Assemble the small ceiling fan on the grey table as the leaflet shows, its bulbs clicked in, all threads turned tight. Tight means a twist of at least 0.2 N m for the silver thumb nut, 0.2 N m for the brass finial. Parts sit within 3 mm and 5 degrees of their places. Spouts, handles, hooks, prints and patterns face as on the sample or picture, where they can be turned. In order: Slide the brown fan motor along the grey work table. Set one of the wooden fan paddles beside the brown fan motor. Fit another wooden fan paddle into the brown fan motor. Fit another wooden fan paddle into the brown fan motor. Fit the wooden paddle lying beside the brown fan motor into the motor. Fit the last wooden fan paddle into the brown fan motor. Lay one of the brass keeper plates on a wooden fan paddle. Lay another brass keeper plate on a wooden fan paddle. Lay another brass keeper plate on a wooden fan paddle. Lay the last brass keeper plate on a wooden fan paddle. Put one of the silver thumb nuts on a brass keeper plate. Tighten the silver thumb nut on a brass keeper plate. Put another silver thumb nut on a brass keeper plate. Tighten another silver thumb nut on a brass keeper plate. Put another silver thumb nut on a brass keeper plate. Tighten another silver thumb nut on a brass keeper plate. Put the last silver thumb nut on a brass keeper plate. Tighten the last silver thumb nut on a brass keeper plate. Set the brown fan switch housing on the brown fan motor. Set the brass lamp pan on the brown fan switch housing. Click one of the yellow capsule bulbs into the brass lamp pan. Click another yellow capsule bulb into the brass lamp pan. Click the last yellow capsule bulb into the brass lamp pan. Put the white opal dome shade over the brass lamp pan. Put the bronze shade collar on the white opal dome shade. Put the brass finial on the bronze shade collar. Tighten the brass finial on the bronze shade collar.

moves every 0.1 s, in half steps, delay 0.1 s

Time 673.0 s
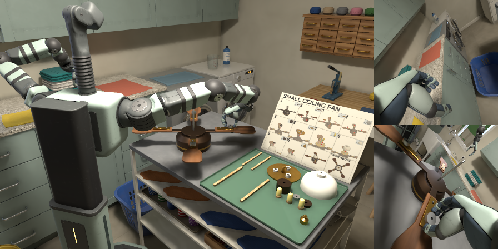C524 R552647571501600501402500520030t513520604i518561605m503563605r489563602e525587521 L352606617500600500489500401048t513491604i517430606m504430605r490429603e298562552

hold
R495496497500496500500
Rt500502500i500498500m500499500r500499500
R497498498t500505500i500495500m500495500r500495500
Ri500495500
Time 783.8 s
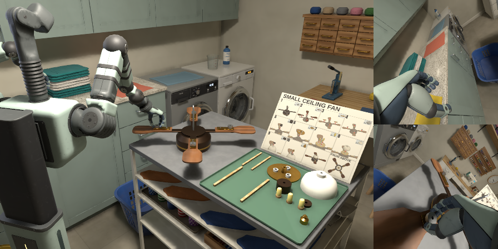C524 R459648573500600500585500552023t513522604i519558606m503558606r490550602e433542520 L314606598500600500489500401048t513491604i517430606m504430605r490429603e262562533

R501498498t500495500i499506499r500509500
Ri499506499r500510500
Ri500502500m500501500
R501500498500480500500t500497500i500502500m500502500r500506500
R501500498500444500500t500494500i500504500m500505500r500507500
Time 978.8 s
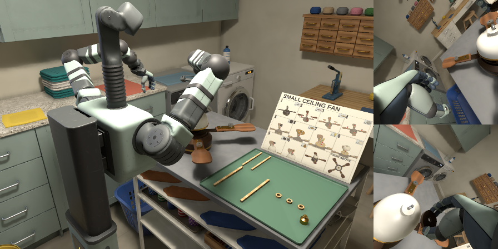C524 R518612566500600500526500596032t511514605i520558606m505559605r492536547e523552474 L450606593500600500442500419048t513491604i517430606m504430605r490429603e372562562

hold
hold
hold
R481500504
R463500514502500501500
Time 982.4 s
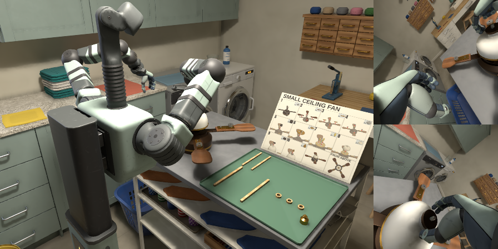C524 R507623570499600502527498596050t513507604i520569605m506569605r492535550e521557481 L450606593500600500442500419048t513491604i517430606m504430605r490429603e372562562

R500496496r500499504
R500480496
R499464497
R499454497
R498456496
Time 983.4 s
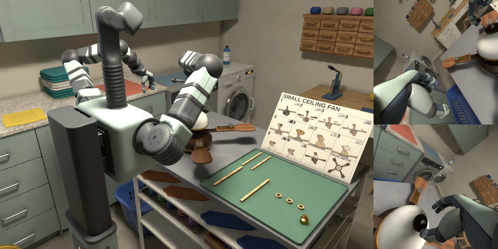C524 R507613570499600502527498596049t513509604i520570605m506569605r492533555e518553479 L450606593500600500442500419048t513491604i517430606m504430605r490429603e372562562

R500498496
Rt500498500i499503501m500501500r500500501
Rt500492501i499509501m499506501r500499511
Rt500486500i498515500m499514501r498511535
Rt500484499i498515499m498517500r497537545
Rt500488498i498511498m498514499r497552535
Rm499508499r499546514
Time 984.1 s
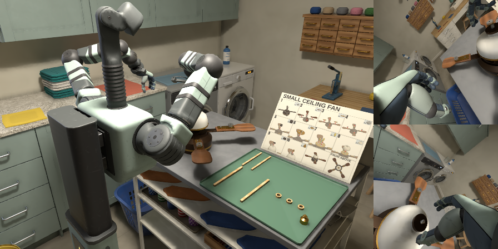C524 R507613570499600502527498596075t513496605i519584605m504581606r490541589e518553479 L450606593500600500442500419048t513491604i517430606m504430605r490429603e372562562

Rr501524501
Rr501512498
hold
hold
hold
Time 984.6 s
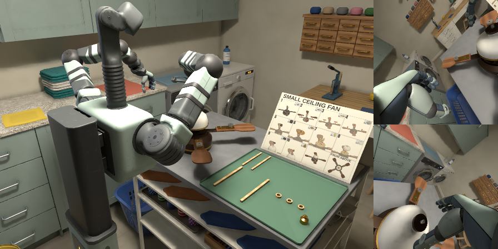C524 R507613570499600502527498596081t513490603i517589604m503589605r490589602e518553479 L450606593500600500442500419048t513491604i517430606m504430605r490429603e372562562

R522508464500488500500t500506501i500495501m500498500r500498500
R544520431500478500500t500510501i500492501m500494500r500494500
R560526408500474500500t500512501i500489501m500491500r500491500e587514415
R562526402500472500500t500512500i500489500m500489500r500490500e582522412
R561526404500470500500t500511500i500489500m500489500r500489500
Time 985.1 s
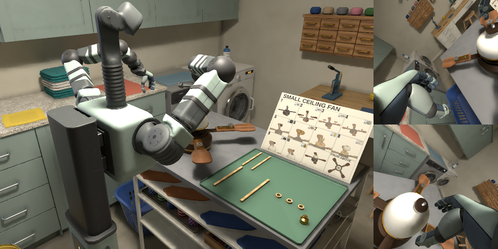C524 R515617559499600502515498599072t513498604i517581605m503584605r490585602e530554468 L450606593500600500442500419048t513491604i517430606m504430605r490429603e372562562

R557526406498470499500t500511500i500489500m500489500r500489500
R557528406498470499500t500507500i500489500m500489500r500489500
R558526404499470502500t500507500i500495500m500489500r500489500
R561526404499470502500i500496500m500495500r500495500
R563526405498470499500t500499500i500499500m500501500r500496500e526540414
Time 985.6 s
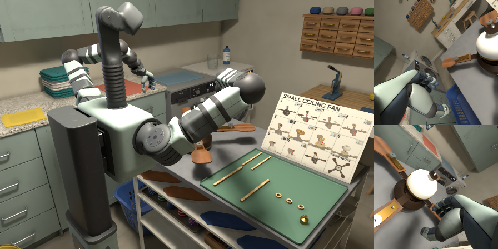C524 R531624535499600502488498599042t513512604i517565605m504567605r490568602e545561442 L450606593500600500442500419048t513491604i517430606m504430605r490429603e372562562

R560528405498470499500t500504500i500496500m500500499
R559528407498470499500t499500500i500499500m500498500
R560526405500470500500t500502500i500499500m500499500
R560526405500470500500t500507499i500496499m500497500
R560526405498472499500t500501500i501500500m500499500
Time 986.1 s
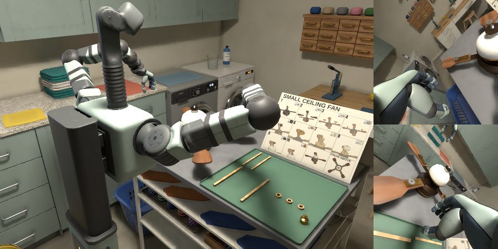C524 R547631511499600502461498592036t513515605i517563605m504565605r490564602e550570420 L450606593500600500442500419048t513491604i517430606m504430605r490429603e372562562

R559526407498470499500
R559526407498470499500t500497500e499514476
R560526405499470497500t500498500i500501500
R560526405499470497500
R559524407498470499500
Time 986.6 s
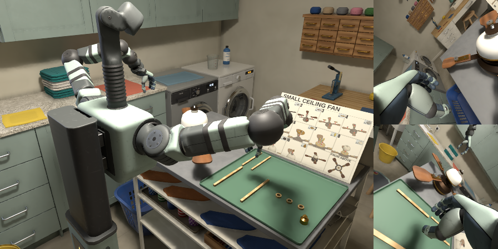C524 R564638486499600501439499579035t513516604i518563605m504564605r490564602e549575410 L450606593500600500442500419048t513491604i517430606m504430605r490429603e372562562

R559526407498470499500
R560526408499470497500
R560526408499470497500e501472558
R559524407499470497500e504480561
R558522404498468499500e510500556
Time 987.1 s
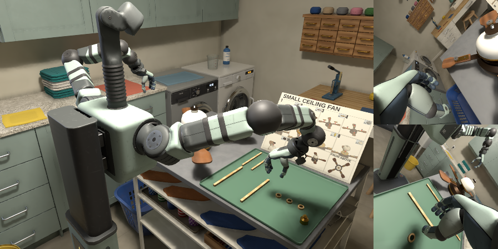C524 R580646462499600501420499560035t513516604i518563605m504564605r490564602e549569418 L450606593500600500442500419048t513491604i517430606m504430605r490429603e372562562

R558524404498470499500e517524544
R557530406497470498500e524548529
R552536414498470499500e526568514
R535544437498472499500e522570507
R517544466499480497500
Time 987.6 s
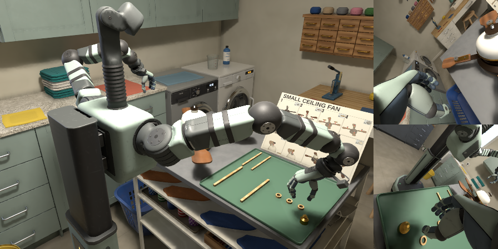C524 R596653438499600500407499536035t513516604i518563605m504564605r490564602e553577428 L450606593500600500442500419048t513491604i517430606m504430605r490429603e372562562

R505528489501490498500
hold
hold
hold
hold
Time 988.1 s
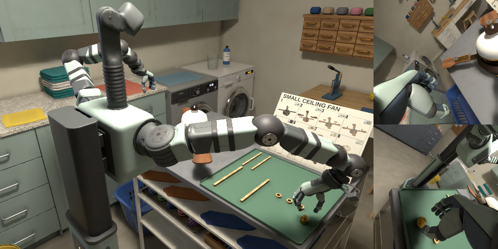C524 R599660434500600500404500527035t513516604i518563605m504564605r490564602e555585428 L450606593500600500442500419048t513491604i517430606m504430605r490429603e372562562

hold
R496498502
hold
hold
hold
R494518501
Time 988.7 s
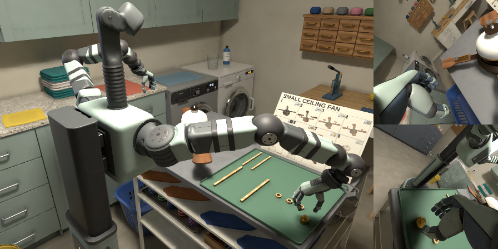C524 R598660435500600500404500527035t513516604i518563605m504564605r490564602e555584428 L450606593500600500442500419048t513491604i517430606m504430605r490429603e372562562

R493536503
R492546502e507532497
R493544503e505536492
R493536500
R496526500
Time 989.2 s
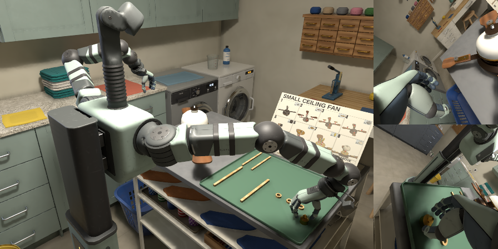C524 R597670435500600500404500527035t513516604i518563605m504564605r490564602e556590427 L450606593500600500442500419048t513491604i517430606m504430605r490429603e372562562

R498512499
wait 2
R496498500t500501500i500499500m500499500r500498500
Rt500505500i500495500m500496500r500495500
hold
Ri500495500m500496500r500495500
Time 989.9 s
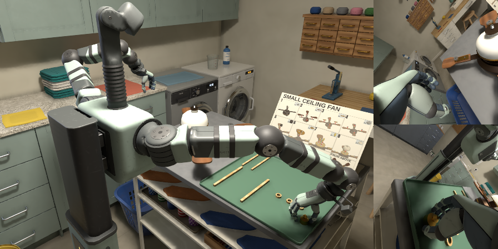C524 R597672435500600500404500527033t513517604i518561605m504562605r490562602e556593427 L450606593500600500442500419048t513491604i517430606m504430605r490429603e372562562

Rt500499500i500495500m500496500r500495500
Ri500495500m500496500r500495500
Ri500495500m500496500r500495500
Ri500501500m500496500r500495500
Rm500496500r500495500
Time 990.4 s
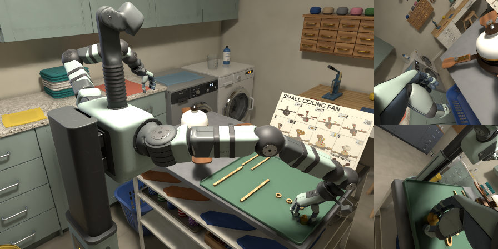C524 R597672435500600500404500527025t512518604i518554605m504556605r490555602e556593427 L450606593500600500442500419048t513491604i517430606m504430605r490429603e372562562

Rm500496500r500495500
Rm500496500r500495500
Rt500502500i500499500m499500500
Rt500507499i500497499m500500499r500501500
Rt501510498i500495499m500500499
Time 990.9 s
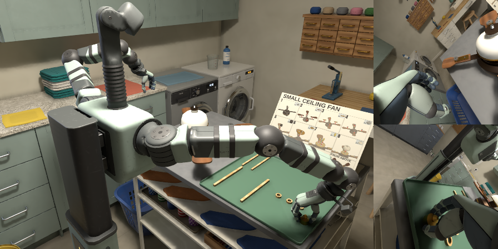C524 R597672435500600500404500527025t513517605i518556605m503552605r490547602e556593427 L450606593500600500442500419048t513491604i517430606m504430605r490429603e372562562

Rt500507499i500497499m500498499
Rt500506499i499496499m500496499r499500500
Rt500507499i499495499m500495499r500499500
Rt500509499
Rt500509498
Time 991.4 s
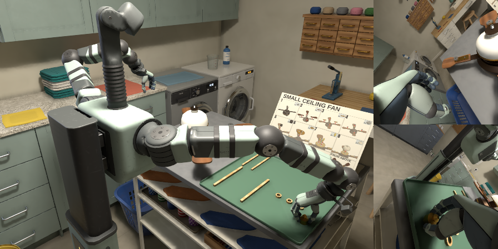C524 R597672435500600500404500527021t513520604i517554605m503553605r489549602e556593427 L450606593500600500442500419048t513491604i517430606m504430605r490429603e372562562

Rt500510498i500495499m501495499r500499500
R498488499
R498472499
R496446502498496499500
R493426507498494499500
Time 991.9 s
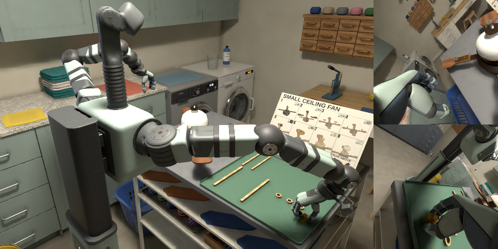C524 R597670435500600500404500527020t513520604i518554605m504553606r490548602e556591427 L450606593500600500442500419048t513491604i517430606m504430605r490429603e372562562

R488414530500492500500t500511497i500494498m500494497
R481414552500490500500t500513497i500493498
R477416570500490500500t500514497i499492498m500493497
R475420577500490500500
R474422578502490501500i499493498
